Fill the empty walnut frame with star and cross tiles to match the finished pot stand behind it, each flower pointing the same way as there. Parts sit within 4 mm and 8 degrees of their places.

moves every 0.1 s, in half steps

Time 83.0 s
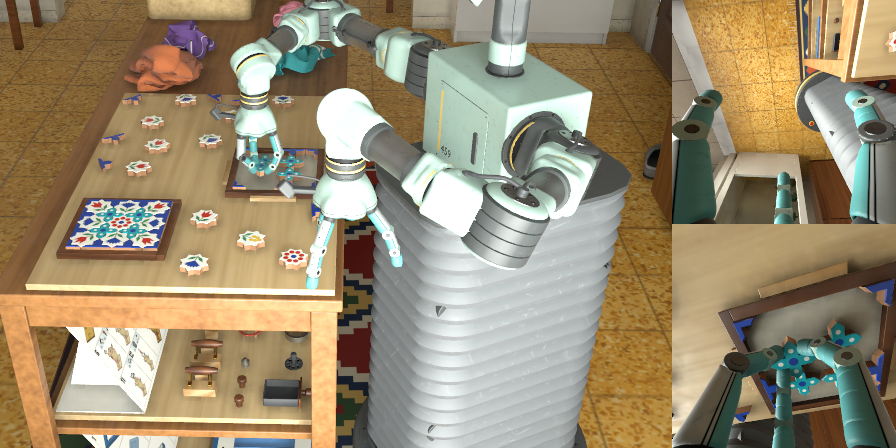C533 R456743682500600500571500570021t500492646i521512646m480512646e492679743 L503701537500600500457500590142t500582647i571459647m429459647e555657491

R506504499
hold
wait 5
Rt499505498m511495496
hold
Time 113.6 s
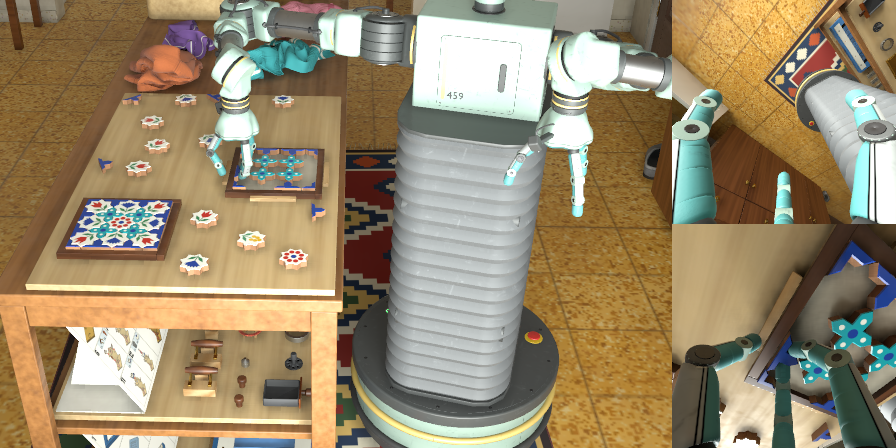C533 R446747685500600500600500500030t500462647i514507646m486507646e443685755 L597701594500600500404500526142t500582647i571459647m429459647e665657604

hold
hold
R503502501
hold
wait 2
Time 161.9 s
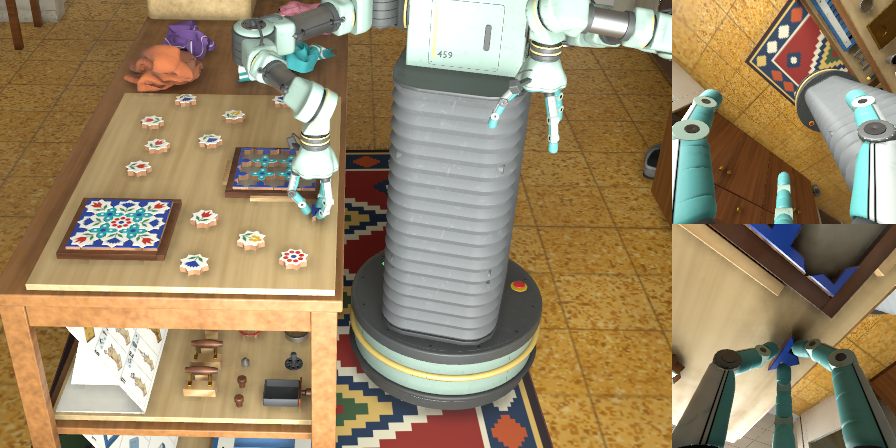C533 R489749650499600500600501508021t500484647i517510646m483510647e454682711 L598701651500600500403500525142t500582647i571459647m429459647e666657661

Rt500505500i496498500m504498500
Rt500501500i496497500m501500500
Rt500503498i496498498m504498498
Rt500506496i492495495m508495495
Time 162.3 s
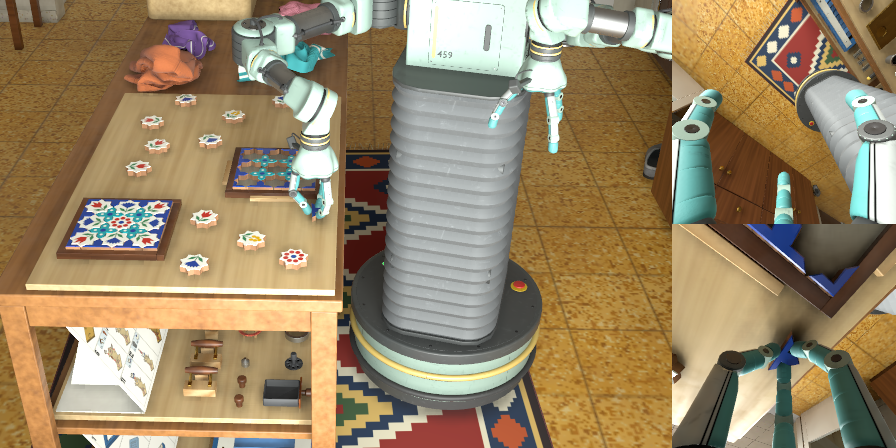C533 R489749650499600500600501508016t500487647i514508647m485509647e454682711 L598701651500600500403500525142t500582647i571459647m429459647e666657661

Rt500509495i489494493m512493493
Rm511494494
Rm510494495
R501490502
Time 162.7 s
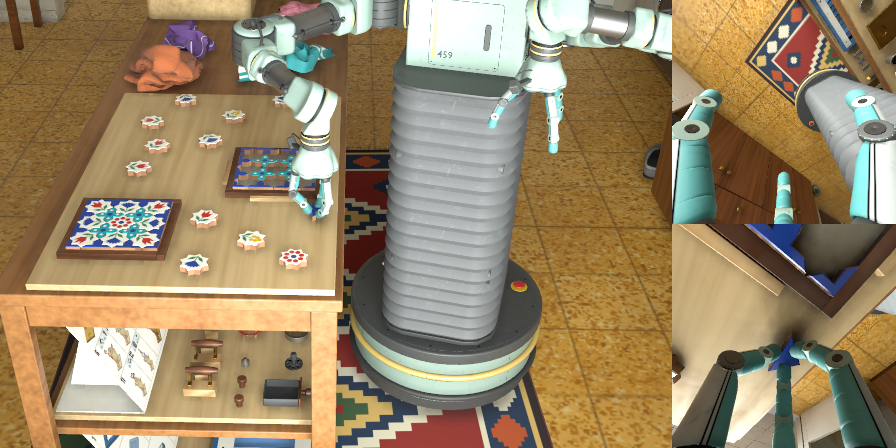C533 R489749650499600500600501508014t500488646i514508646m486508646e454682711 L598701651500600500403500525142t500582647i571459647m429459647e666657661

R501470502
R500456504500494500500
R501454509500484500500
R500462521500458500500
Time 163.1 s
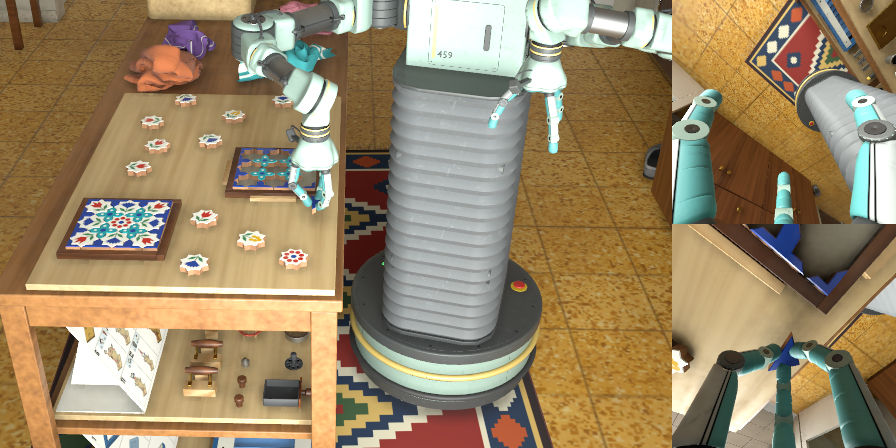C533 R489744650499600500599501511013t500488646i514508646m486508646e454679711 L598701651500600500403500525142t500582647i571459647m429459647e666657661

R500470532500426500500
R497476543500396500500
R497486550500376500500
R497492555500366500500
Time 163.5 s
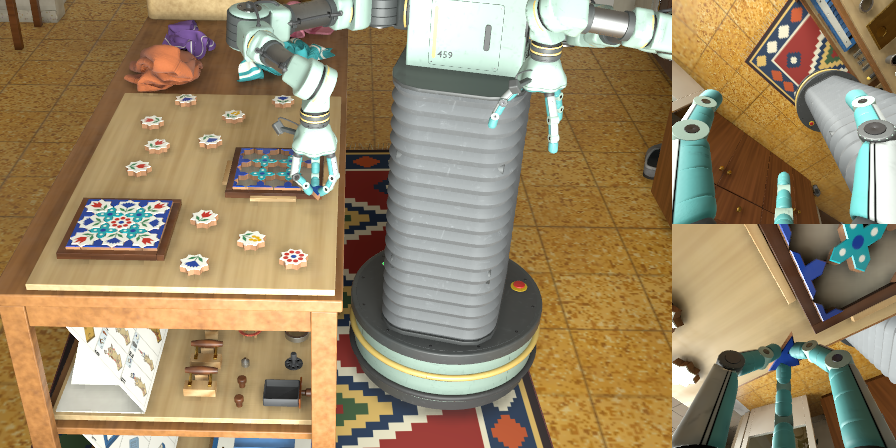C533 R488739655499600500587501549013t500488646i514508646m486508646e451674715 L598701651500600500403500525142t500582647i571459647m429459647e666657661

R498498557502362499500
R498500557502360499500
R498502557502360499500
R496502558500360500500
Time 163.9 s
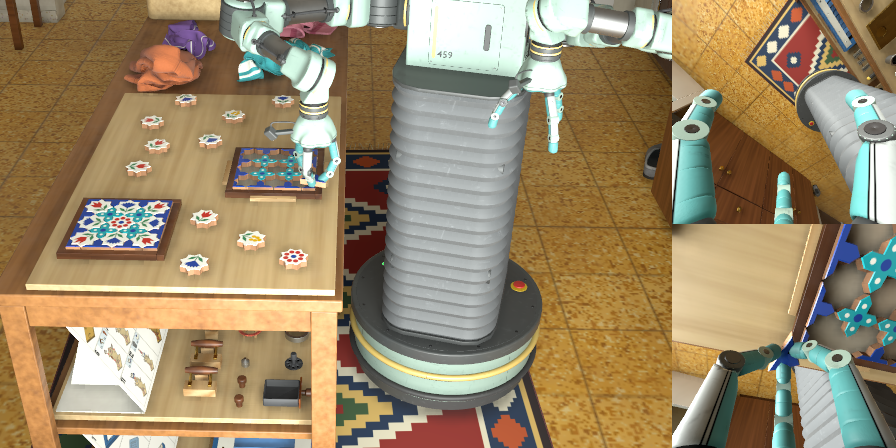C533 R488739664500600500528500596013t500488646i514508646m486508646e447671721 L598701651500600500403500525142t500582647i571459647m429459647e666657661

R496502558500360500500
R498500557500360500500
R498500557500360500500e486474536
R498502557500362500500
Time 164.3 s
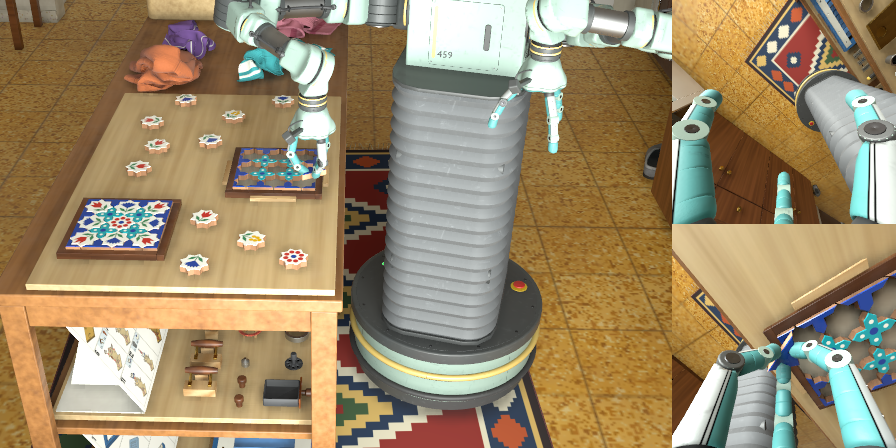C533 R487739673500600500452500588013t500488646i514508646m486508646e443668728 L598701651500600500403500525142t500582647i571459647m429459647e666657661

R497506555500366500500
R499510551502378499500
R499516542502394499500
R500520532500418500500
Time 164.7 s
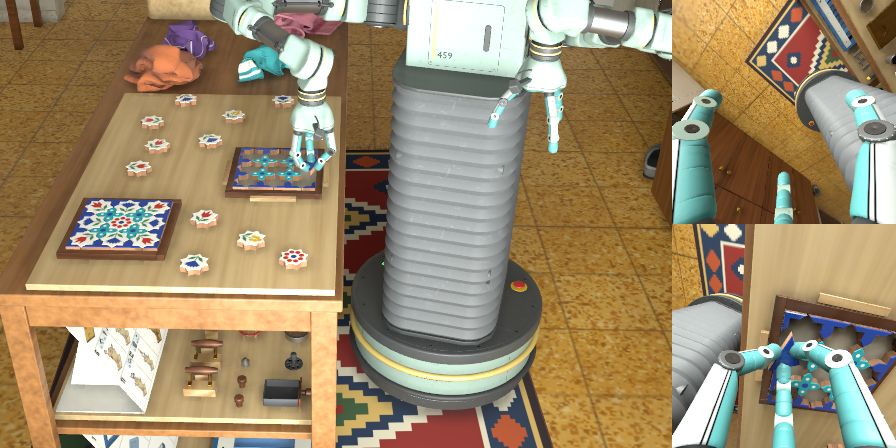C533 R486740682500600500403500525013t500488646i514508646m486508646e441665734 L598701651500600500403500525142t500582647i571459647m429459647e666657661

R500524523500444500500
R502522515500468500500
hold
hold
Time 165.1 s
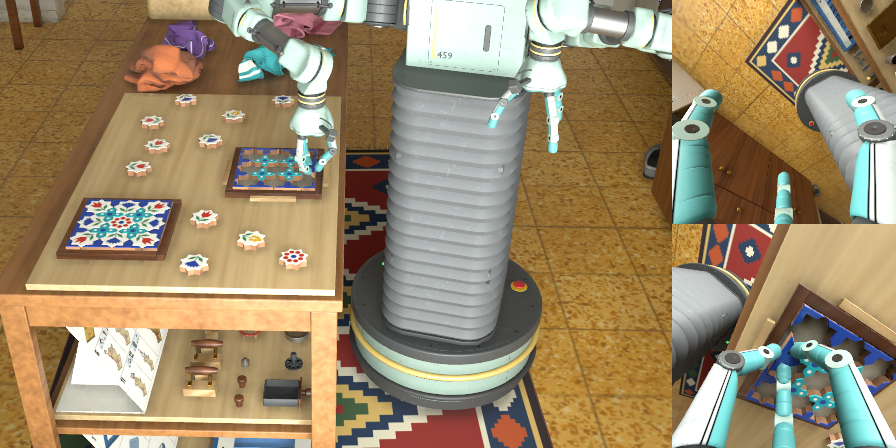C533 R486743685501600500400501500013t500488646i514508646m486508646e440666735 L597701651500600500403500525142t500582647i571459647m429459647e666657661

hold
hold
Rt500497499i494496497m506497497
hold
Rt500497499i494497497
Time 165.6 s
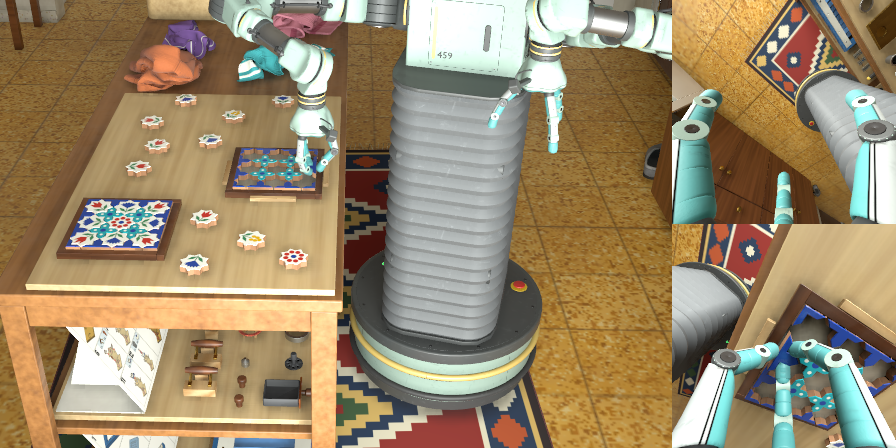C533 R486743685501600500400501500015t500484645i514506646m485507646e440667735 L597701651500600500403500525142t500582647i571459647m429459647e666657661

Rt500496499i493499497
hold
Rt500496500
Rt500495500m507499498
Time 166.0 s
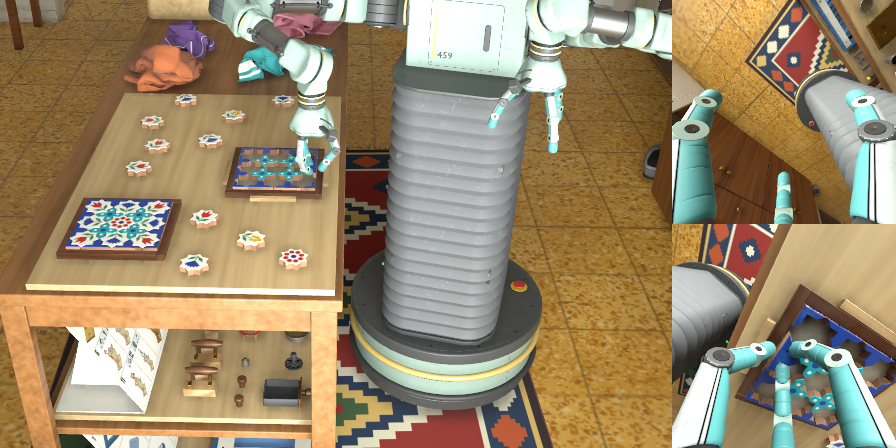C533 R486743685501600500400501500018t500480645i514506645m485506645e440667735 L598701651500600500403500525142t500582647i571459647m429459647e666657661

hold
hold
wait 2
Rt500492502
hold
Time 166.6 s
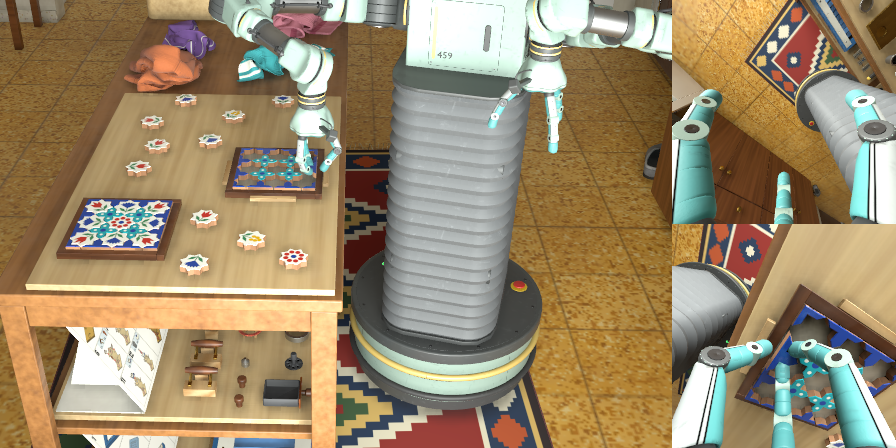C533 R486743685501600500400501500022t500475645i514506645m485506646e440667735 L598701651500600500403500525142t500582647i571459647m429459647e666657661

Rt500493501
Rt500494500
Rt500494500
Rt500495500
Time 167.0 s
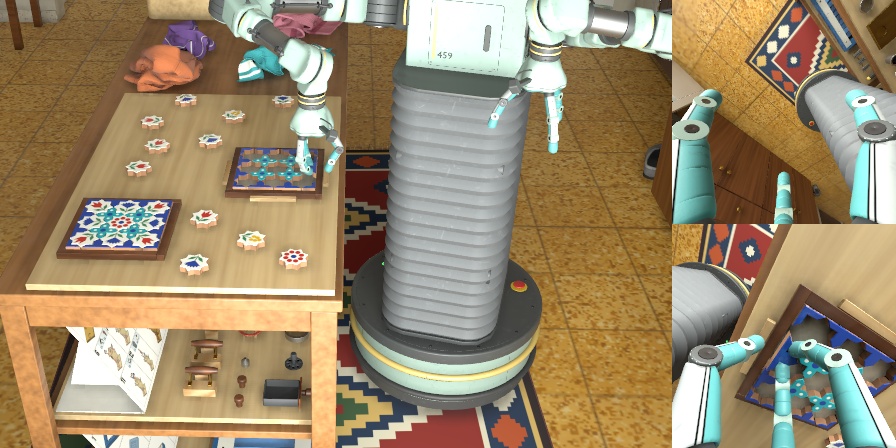C533 R486743685501600500400501500028t500465646i514506645m485506646e440667735 L598701651500600500403500525142t500582647i571459647m429459647e666657661

hold
hold
hold
R498506501498498501500
R497512499
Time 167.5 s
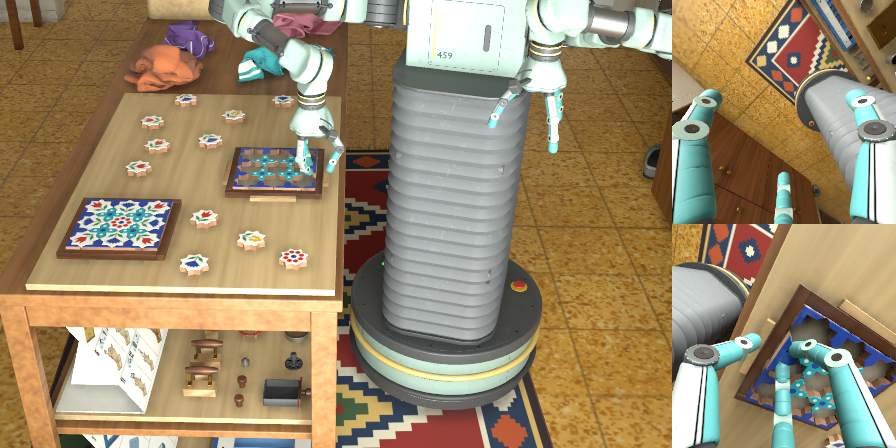C533 R486744685500600500400500500030t500462646i514506645m485506646e440667735 L598701651500600500403500525142t500582647i571459647m429459647e666657661

R498520501
R500526500500498500500
R501524502
R501518502
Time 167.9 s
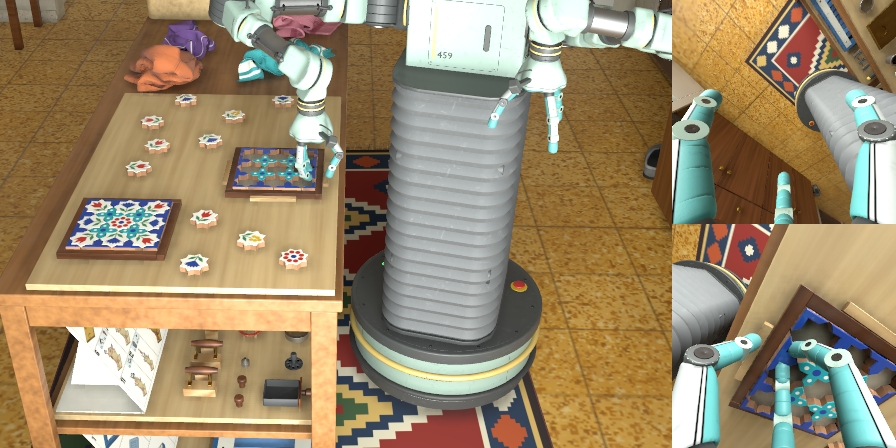C533 R486747685500600500400500499030t500462646i514506645m485506646e440668735 L598701651500600500403500525142t500582647i571459647m429459647e666657661

R501510502
hold
hold
hold
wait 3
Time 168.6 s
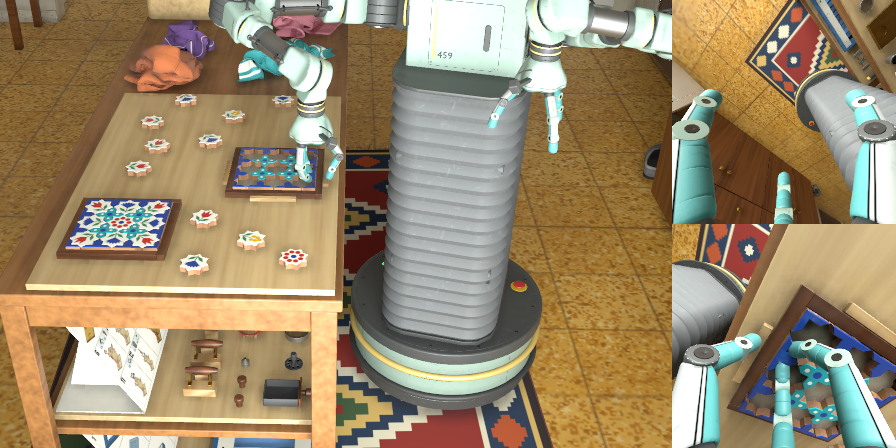C533 R486748685500600500400500498030t500462646i514506645m486506646e440669734 L598701651500600500403500525142t500582647i571459647m429459647e666657661

R502504503
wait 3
Ri496500499m503500499
Ri499500500m500500501
Rt500498500i501501500m499501500
Rt500497500i502502500m498501500
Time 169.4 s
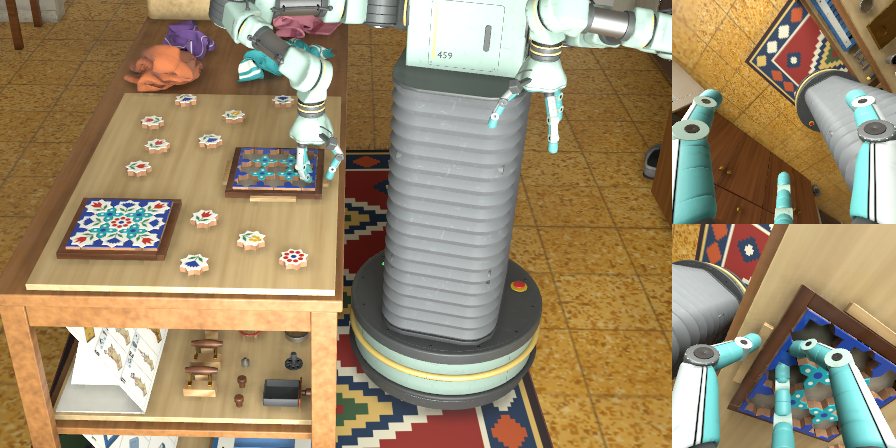C533 R486748685500600500400500498031t500462646i515506646m485506646e440669734 L598701651500600500403500525142t500582647i571459647m429459647e666657661

R501502502t500495500i503502500m497502500
Rt500492500i511507500m489507500
Rt500490500i519512500m481513500
Rt500495500
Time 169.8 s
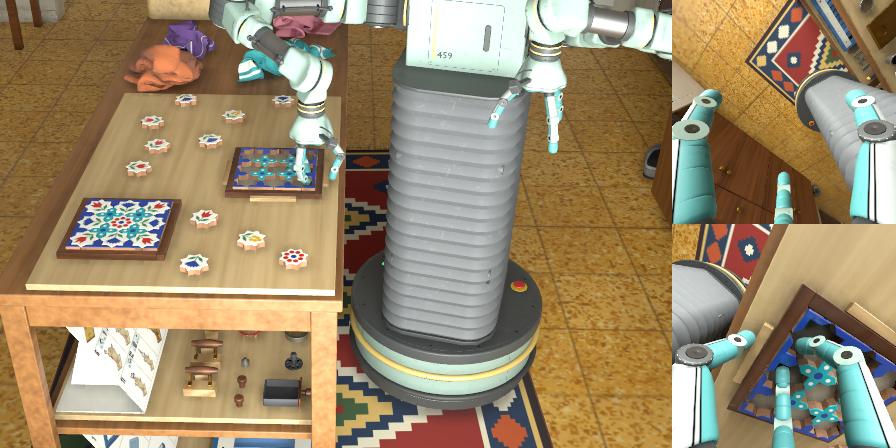C533 R486748685500600500400500498053t500453646i525513646m475513646e440669734 L597701651500600500403500525142t500582647i571459647m429459647e666657661

Rt500501500i510507500
Rt500505500
R501490502t500506500
R501470502t500505500
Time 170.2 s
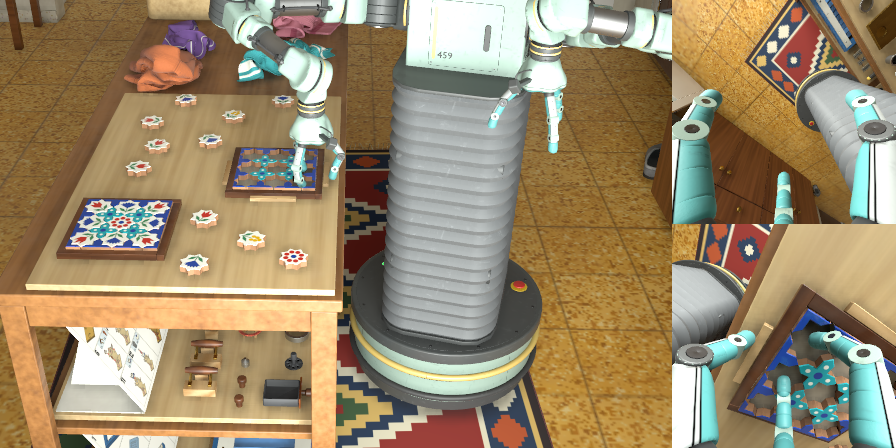C533 R486748685500600500400500498067t500456646i535520646m465520646e440669734 L598701651500600500403500525142t500582647i571459647m429459647e666657661

R494460497
R480464486
R455476466500502500500i501501500
R421486439
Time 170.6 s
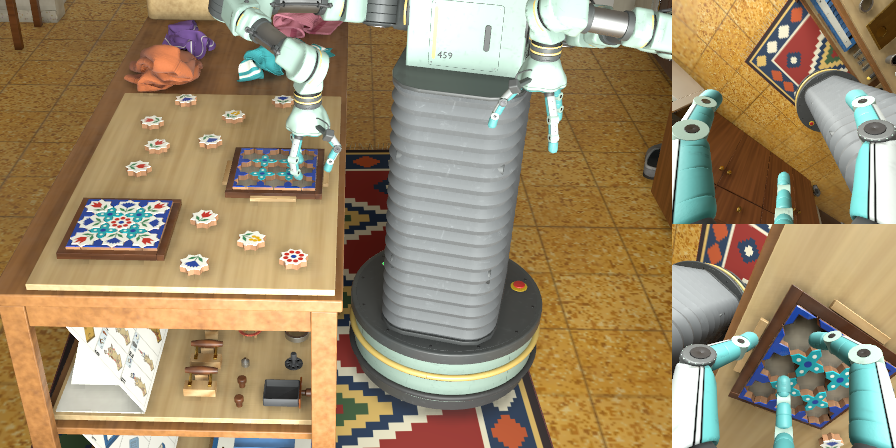C533 R483742683500600500400500498066t500459646i535520646m464520646e440666736 L598701651500600500403500525142t500582647i571459647m429459647e666657661

R393492418500504500500
R373496402498504501500
R365500397499504503500
R360500393499504503500
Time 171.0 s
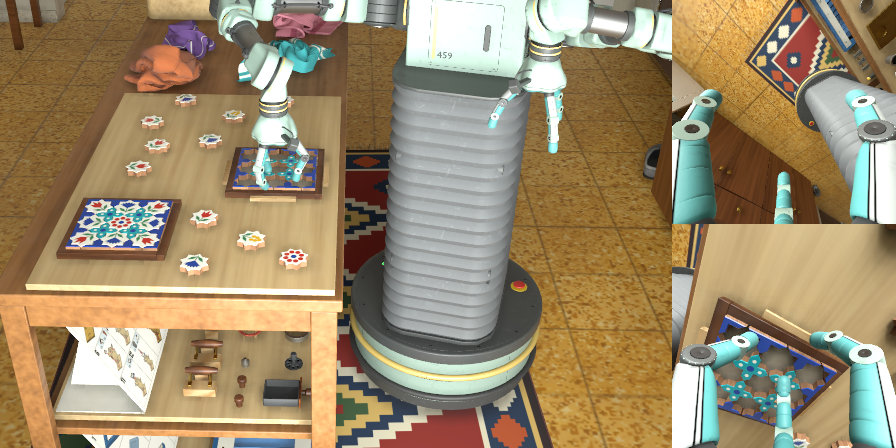C533 R464741668501600500400501501066t500459646i536520646m465520646e441666733 L597701651500600500403500525142t500582647i571459647m429459647e666657661

R365502397499504503500
R374502404
R386506413497504502500
R402510425
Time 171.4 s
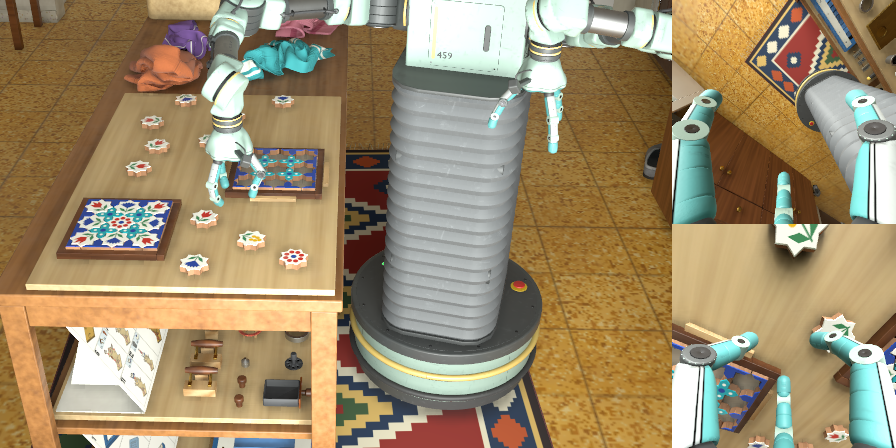C533 R443741651501600500400501503066t500459646i536520646m465520646e448669720 L597701651500600500403500525142t500582647i571459647m429459647e666657661

R420516437
R445518456
R465518472
R484514488
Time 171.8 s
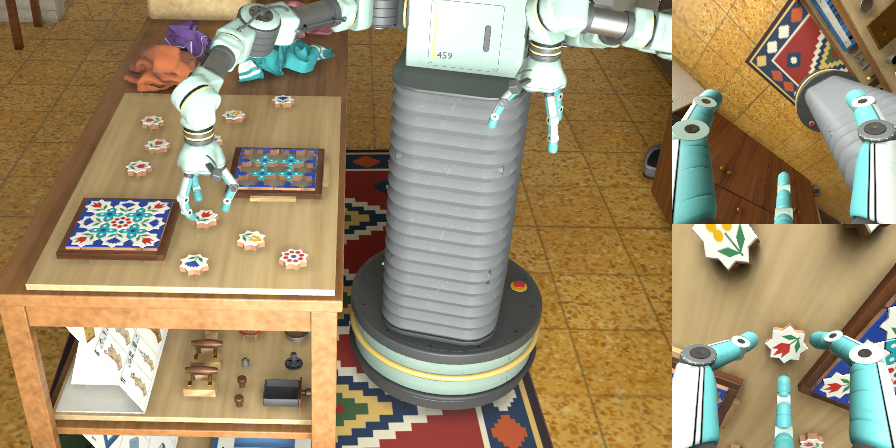C533 R432744642501600499400501504066t500459646i536520646m465520646e457675708 L597701651500600500403500525142t500582647i571459647m429459647e666657661

hold
hold
hold
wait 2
R502500503
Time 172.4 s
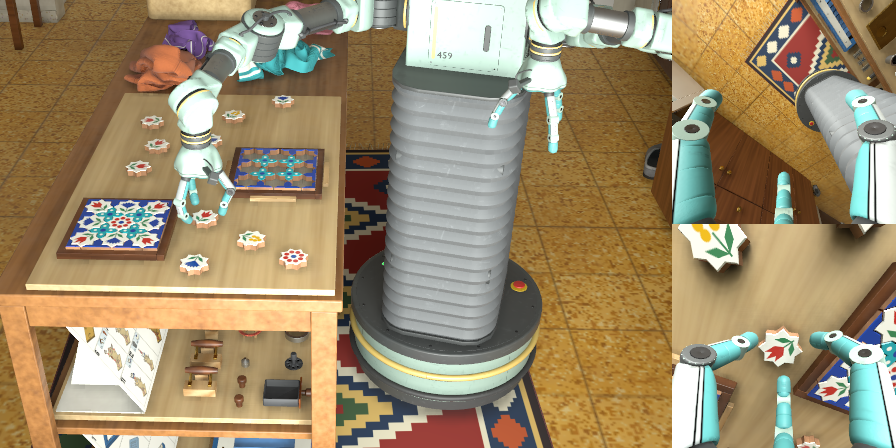C533 R431745641500600499400500504066t500459646i536520646m465520646e458676707 L598701651500600500403500525142t500582647i571459647m429459647e666657662

R503500505
R505498504
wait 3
Rt500499500m499501500
Rt500496500i503502500m497502500
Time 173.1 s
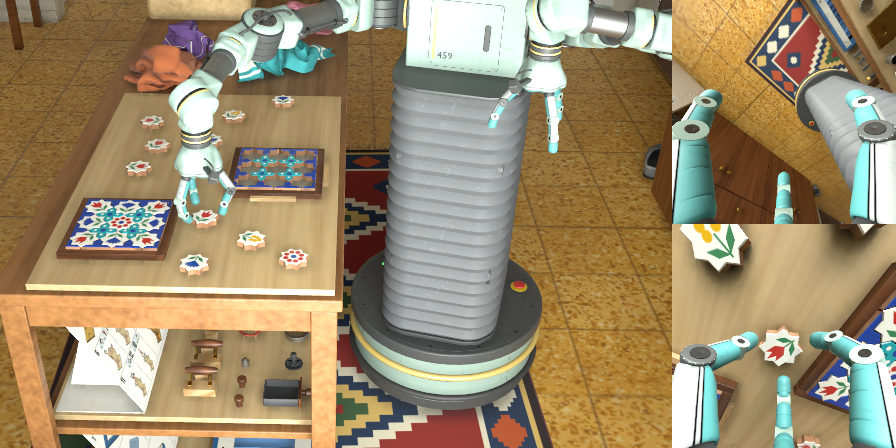C533 R431745641500600499400500504066t500459646i536520646m464520646e458676707 L598701651500600500403500525142t500582647i571459647m429459647e666657661

hold
hold
hold
hold
R502516508t500505500i496498500m504498500
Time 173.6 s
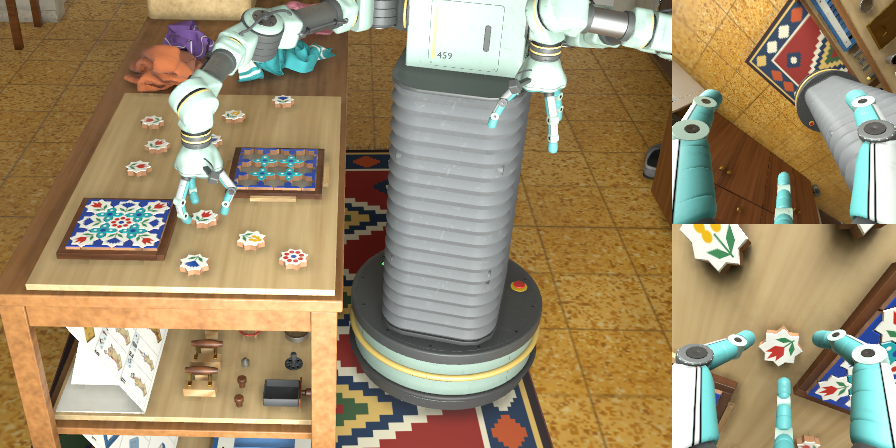C533 R431745641500600499400500504073t500455646i539522646m462522646e458676707 L597701651500600500403500525142t500582647i571459647m429459647e666657661

R501528511503500501500
R500532512t500505500m504498500
R501522506t500505500i496498500m504498500
Rt500505500m504498500
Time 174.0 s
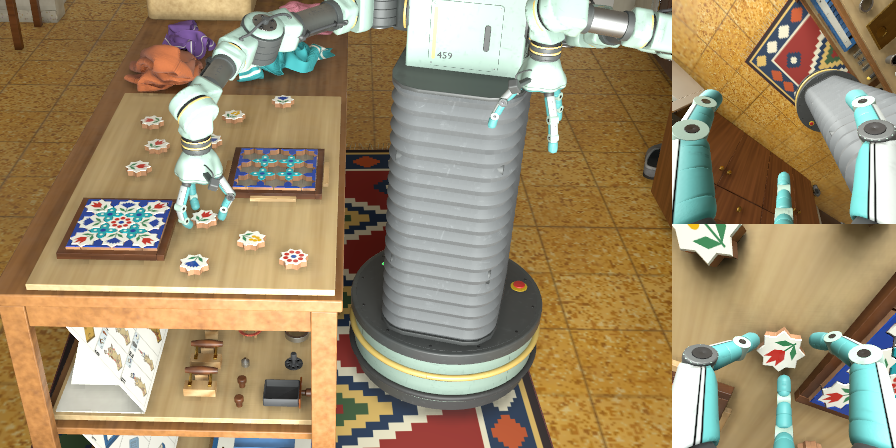C533 R430749642500600500400500504062t500461647i535520646m466520646e458678706 L597701651500600500403500525142t500582647i571459647m429459647e666657661

R503504505t500505500i497498500m504498500
Rt500505500i497498500m504498500
Rt500505500i497498500m504498500
Rt500499500i497498500m504498500
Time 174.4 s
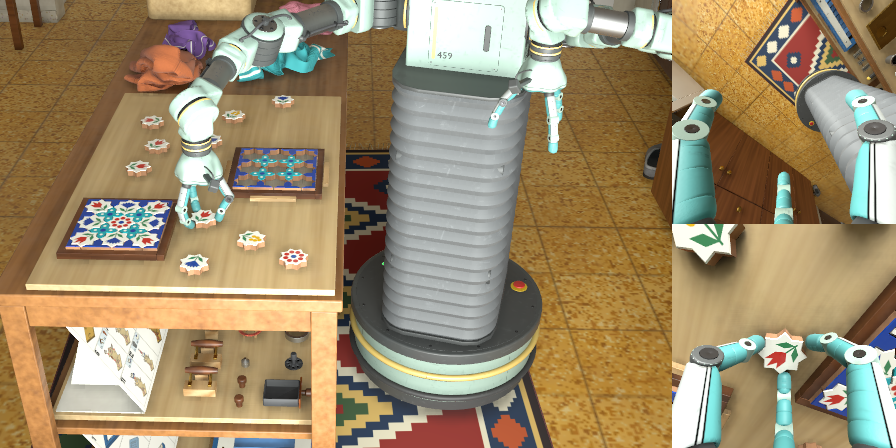C533 R430749642500600500400500504052t500467647i531518646m471517646e458679706 L598701651500600500403500525142t500582647i571459647m429459647e666657661

Rt500498500i497498501m504498501
Ri497498501m499500500
Ri496498500
Ri495497500
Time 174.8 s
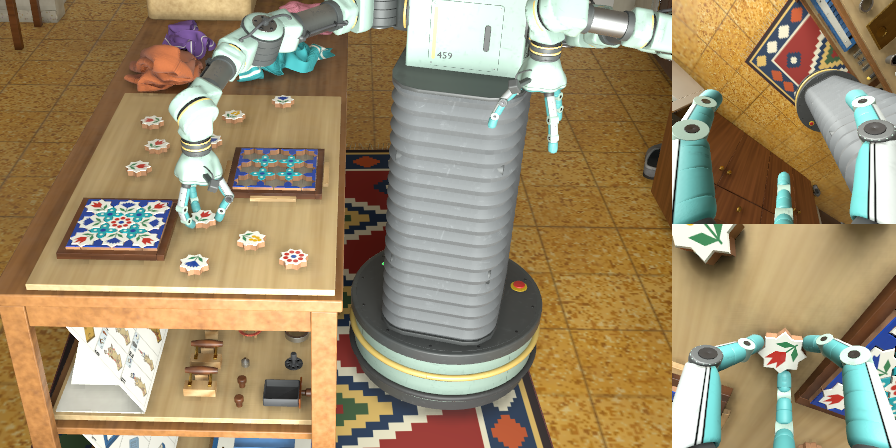C533 R430749642500600500400500504050t500465647i528516647m472516647e458679707 L597701651500600500403500525142t500582647i571459647m429459647e666657661

Ri495497500
Rt500502500i498499500m502499500
Rt500505499i495497498m506496499
Rt500508498i493495496m509495497
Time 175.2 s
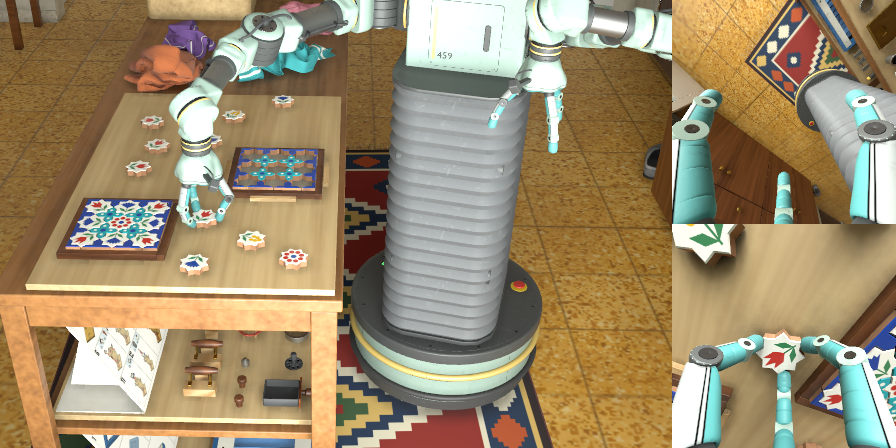C533 R430749642500600500400500504046t500466647i525515647m473516646e458679706 L598701651500600500403500525142t500582647i571459647m429459647e666657661

hold
Rt500508498i493494497m506496498
Ri494494498
Rm504496499
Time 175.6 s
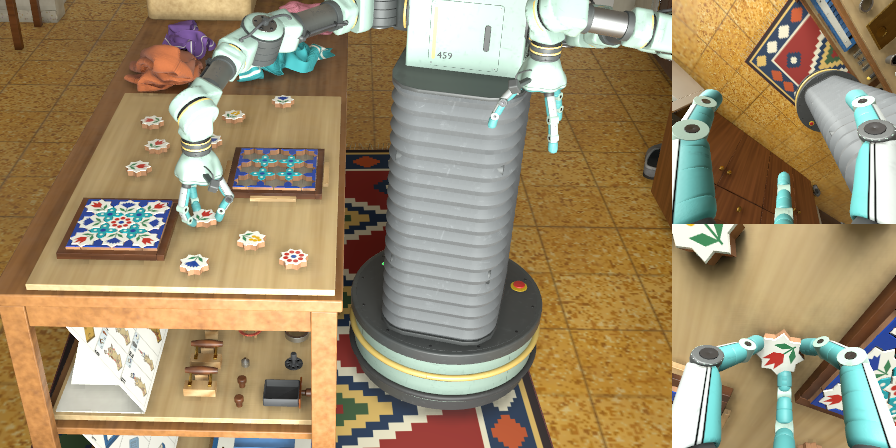C533 R430749642500600500400500504043t500467647i523515646m476515645e458679706 L597701651500600500403500525142t500582647i571459647m429459647e666657661

hold
hold
R504480502
R505462504498502501500i495493498
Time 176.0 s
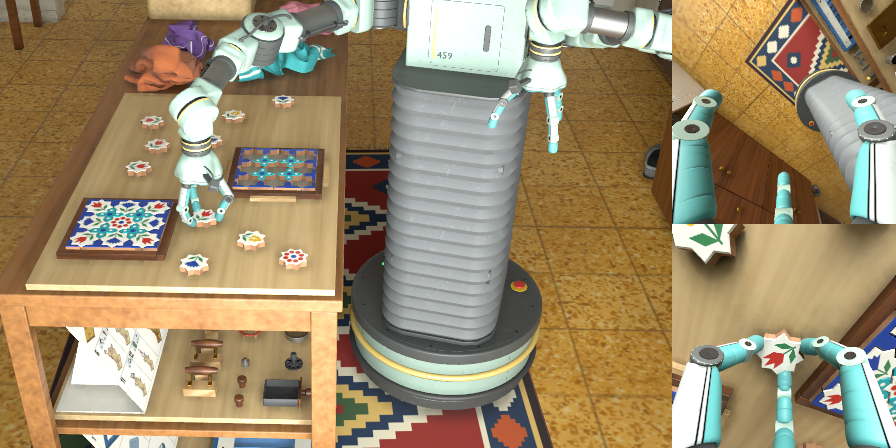C533 R430749642500600500400500504043t500467647i523515646m476515646e458678706 L597701651500600500403500525142t500582647i571459647m429459647e666657661

R515450510498512501500
R526456522500526500500
R549466537500550500500
R568476551500570500500
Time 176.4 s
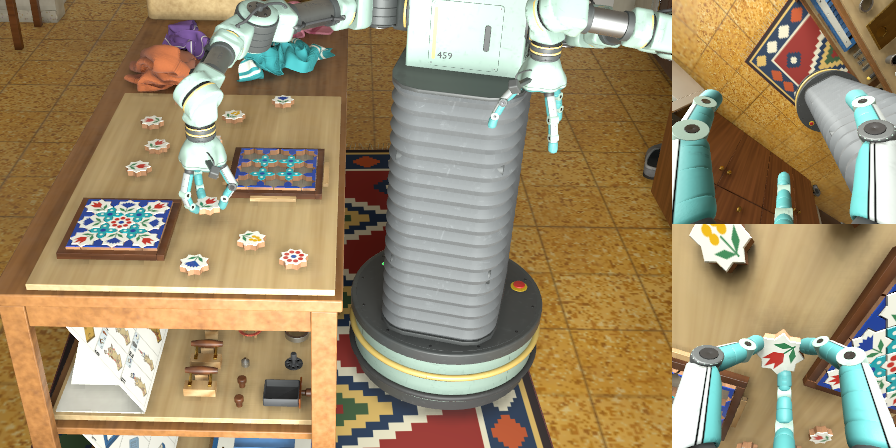C533 R434742644499600500401499516043t500467647i523514646m476515646e454672712 L598701651500600500403500525142t500582647i571459647m429459647e666657661

R583482561499586498500e450478570
R593488566499598498500e452510569
R598494571501606497500e457534566
R604498572500612500500e464554558
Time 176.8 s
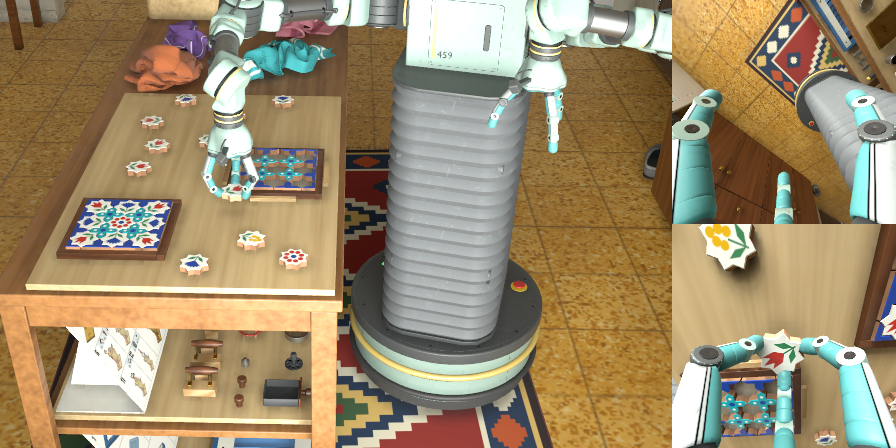C533 R448739654500600500422500562043t500467647i524514646m476515646e445671724 L598701651500600500403500525142t500582647i571459647m429459647e666657661

R606500576500616500500i495492497m503496499e471558549
R608498576500618500500e477550541
R609500578499620498500
R608506576501618497500
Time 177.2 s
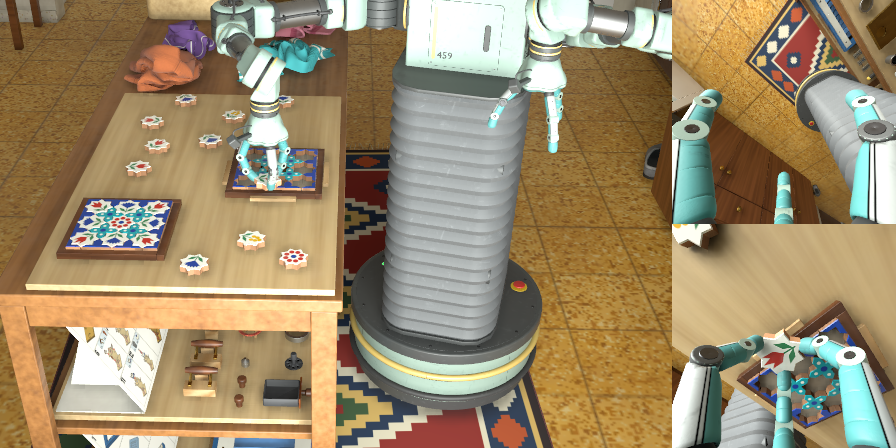C533 R462739665499600500467500595043t500466647i524514646m476514646e440679733 L597701651500600500403500525142t500582647i571459647m429459647e666657661

R600512570501608497500
R584518558502592499500
R560522544502566499500
R539522528502544499500
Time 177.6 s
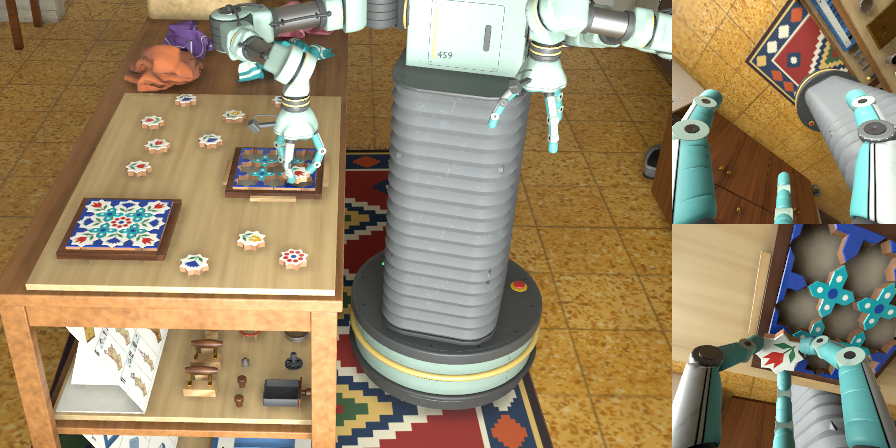C533 R479741677500600500529500596043t500466647i524514646m476514646e439684735 L598701651500600500403500525142t500582647i571459647m429459647e666657661

R521516516
hold
Rm502495499
hold
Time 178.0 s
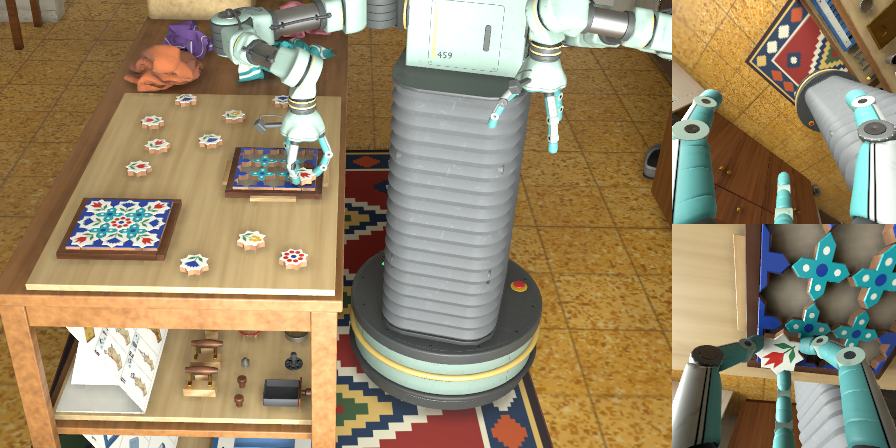C533 R481743679500600501539499592043t500466647i524514646m476514646e440686735 L597701651500600500403500525142t500582647i571459647m429459647e666657661

hold
hold
hold
R500502500
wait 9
R499502503498498501500
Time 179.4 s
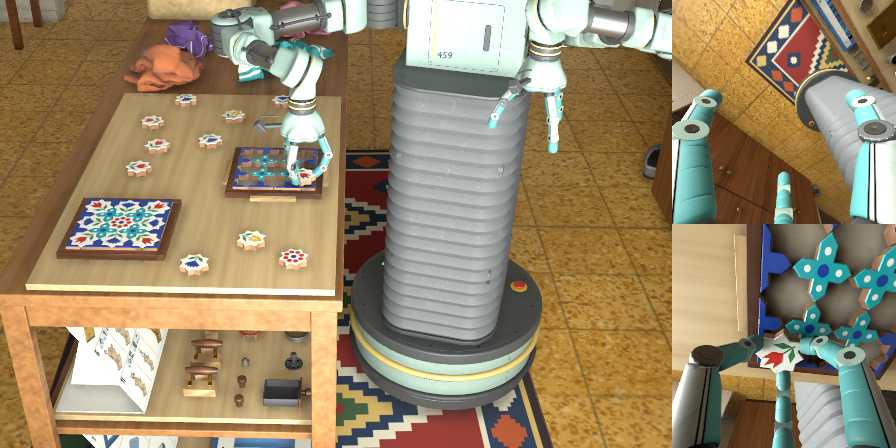C533 R481743678500600501538499592043t500466647i523514646m475514646e440686735 L597701651500600500403500525142t500582647i571459647m429459647e666657661

R499504503498496501500t500509497i496493498m502496499
R499508503
R499510503
R501510502
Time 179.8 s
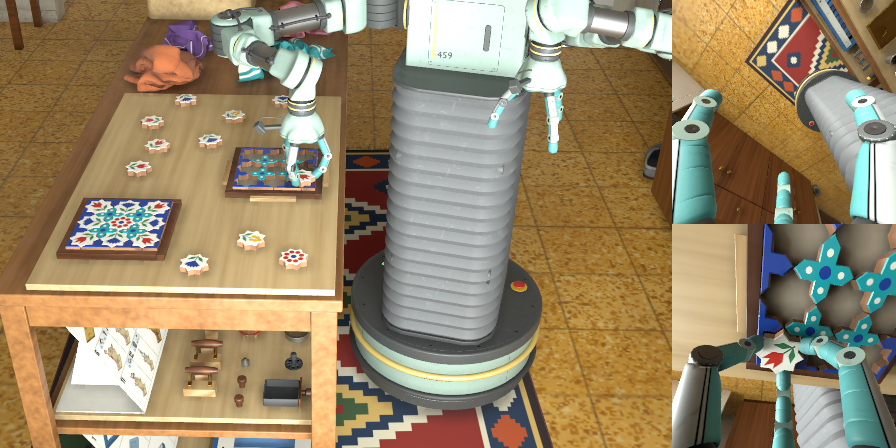C533 R481744678500600500537500593044t500466646i524514646m475514646e439687735 L597701651500600500403500525142t500582647i571459647m429459647e666657661

R501508502
hold
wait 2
R501502502t500507498i497495498m501497499
Rt500502500i499498500m500499500
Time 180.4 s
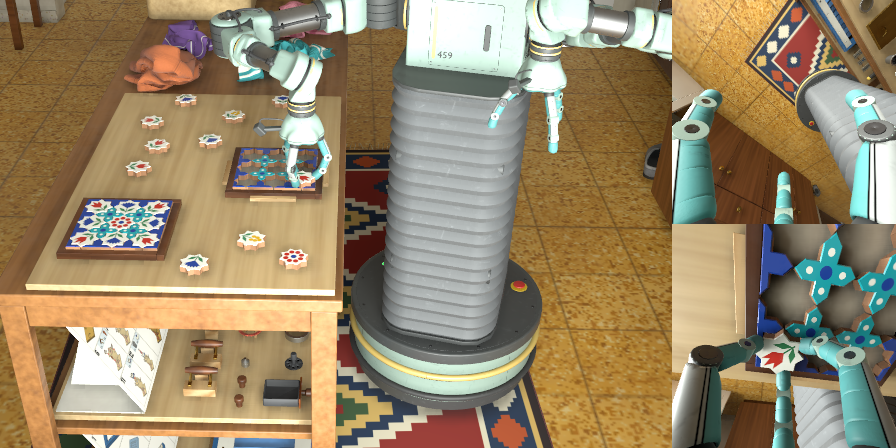C533 R481745678500600500537500593044t500466646i524514646m475514646e439687735 L598701651500600500403500525142t500582647i571459647m429459647e666657661

Rt500499500i501500500m499500500
Rt500498500i502501500m498501500
Rt500497500i503502500m497502500
Rt500496500i504502500m496502500
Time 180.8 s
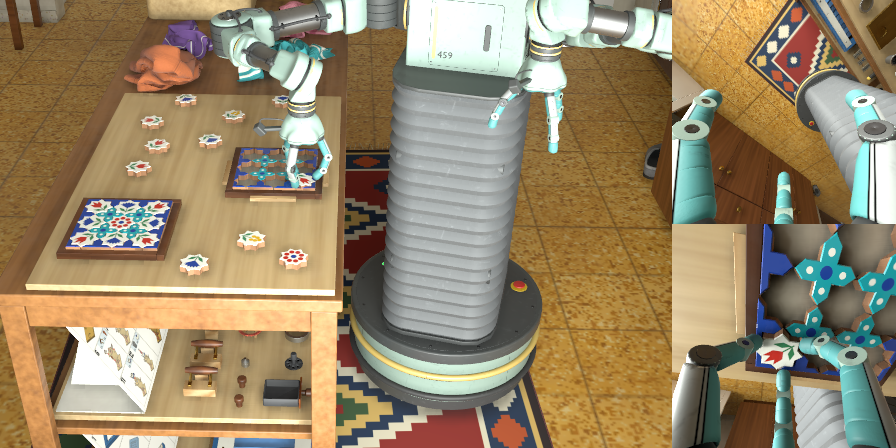C533 R481745678500600500537500593048t500463647i525515646m473515646e439687735 L598701651500600500403500525142t500582647i571459647m429459647e666657661

Rt500488499i516509500m488507500
Rt500491500i518510500
Rt500496500i517509500m492505500
Rt500501500i511506499
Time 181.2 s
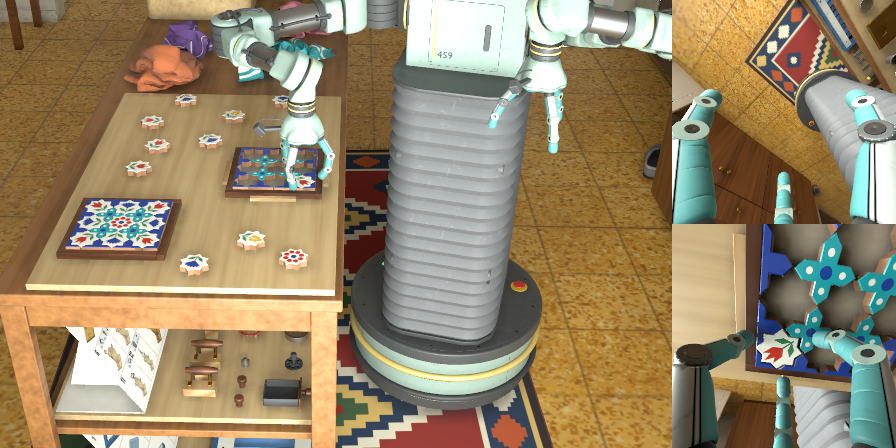C533 R481745678500600500537500593073t500454646i538522646m463521646e439687735 L598701651500600500403500525142t500582647i571459647m429459647e666657661

R501500502i507504500
R501492502i500500501
R499482503i495497501
R487478510500502500500i493496500
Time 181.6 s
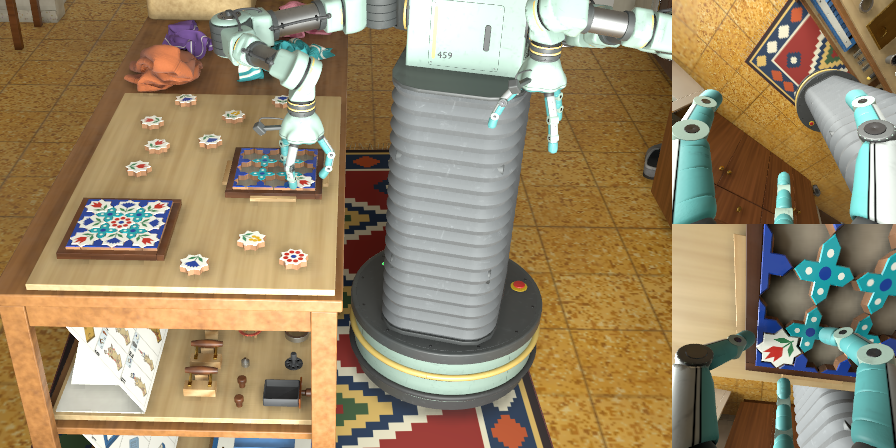C533 R481744678500600500537500593078t500455646i544525646m461522646e439687735 L597701651500600500403500525142t500582647i571459647m429459647e666657661

R467480519500506500500i495497500
R431486537500512500500
R397492554500518500500
R369496568500524500500
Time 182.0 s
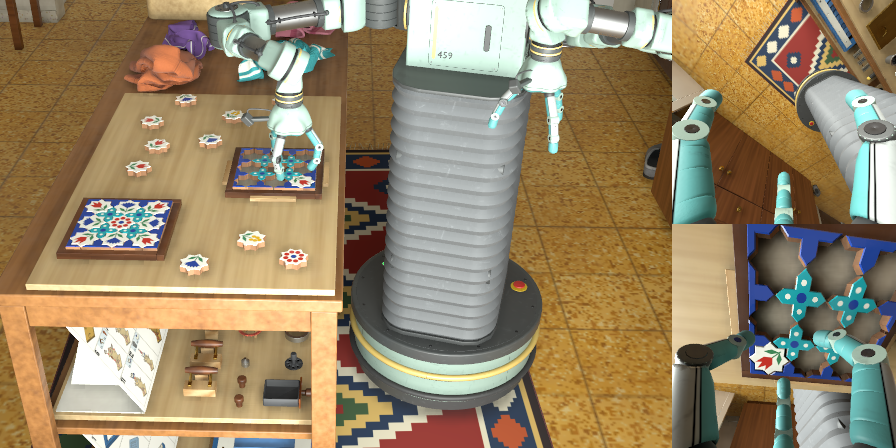C533 R472741683500600500542500591074t500455646i540523646m461522646e436684744 L598701651500600500403500525142t500582647i571459647m429459647e666657661

R355500576500526500500
R348502580500528500500
R346502581500528500500
R346500581501528502500
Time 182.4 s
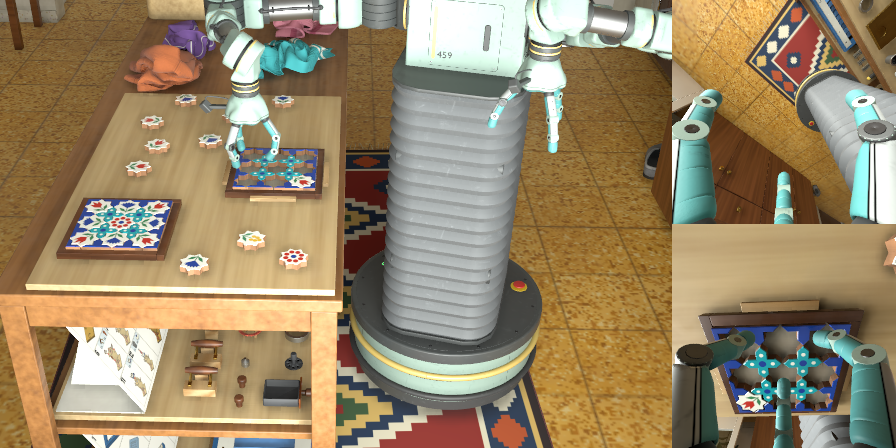C533 R447741695501600500555500583074t500455646i539523646m461522646e433683764 L597701651500600500403500525142t500582647i571459647m429459647e666657661

R344500582501528502500
R346500581501528502500
R346500581499528503500
R351502578499526503500
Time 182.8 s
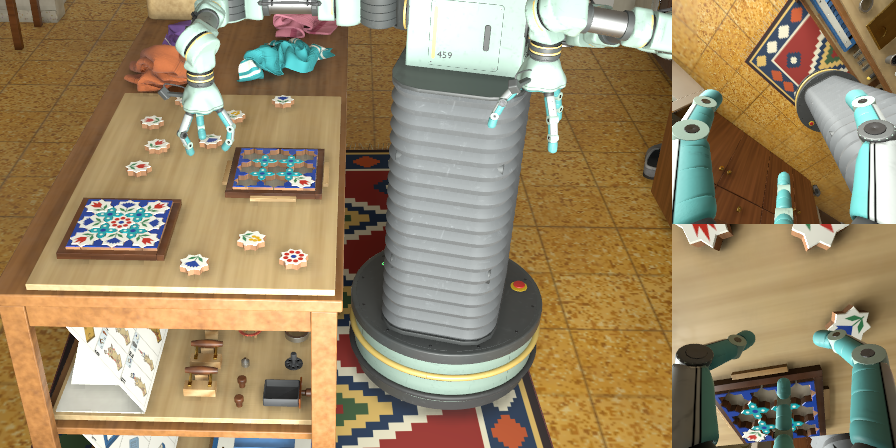C533 R421741707501600500568499574074t500455646i539523646m461522646e433681777 L597701651500600500403500525142t500582647i571459647m429459647e666657661

R358504574499526503500
R378510565501522502500
R400514555501518502500
R431518537501512502500
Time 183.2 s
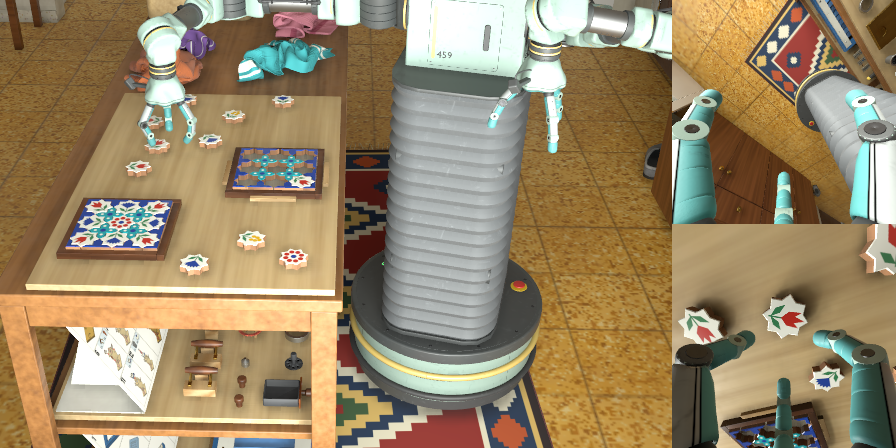C533 R400742718501600500577499564074t500455646i539523646m461522646e433681780 L597701651500600500403500525142t500582647i571459647m429459647e666657661

R457520525499508503500
R479514512
R492508507
R499502503
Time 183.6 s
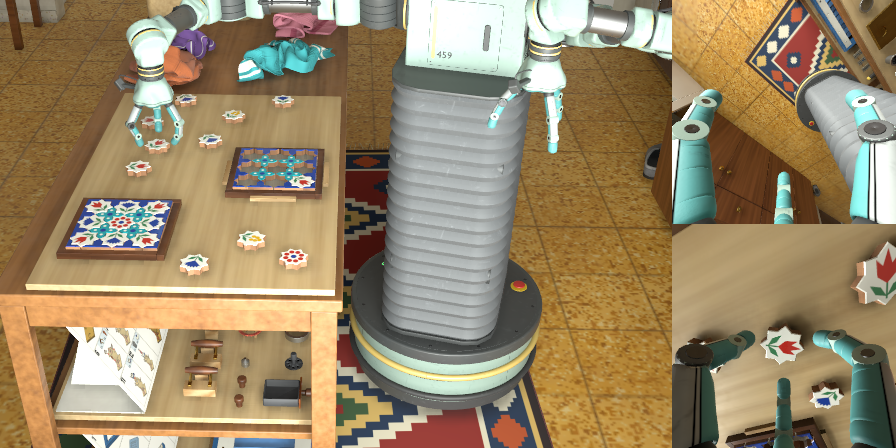C533 R394745721500600500579500561074t500455646i539523646m461522646e433682780 L597701651500600500403500525142t500582647i571459647m429459647e666657661

hold
hold
hold
hold
R504500500
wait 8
R502512503499500498500t500503500i497499500m503499500
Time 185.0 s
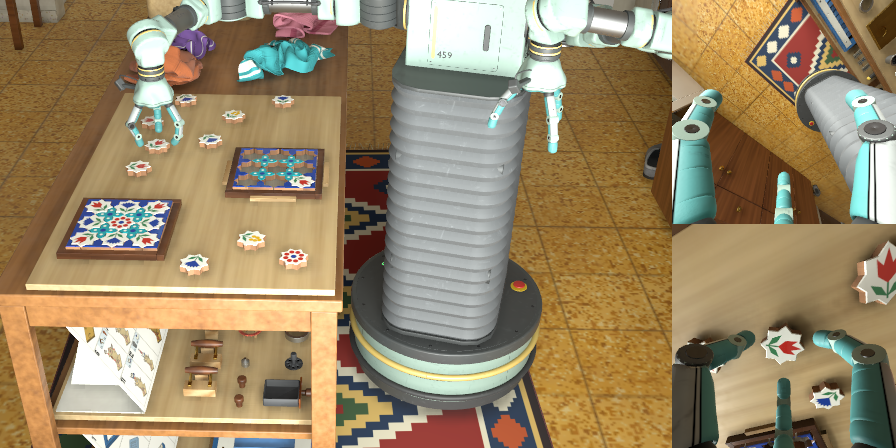C533 R394745721500600500579500561074t500455646i539523646m461522646e433682780 L597701651500600500403500525142t500582647i571459647m429459647e666657661

R503524505t500505500i496498500m504498500
R503528505t500505500i496498500
R502522503500502500500t500505500i496497500m504498500
Rt500505500i496497500m504498500
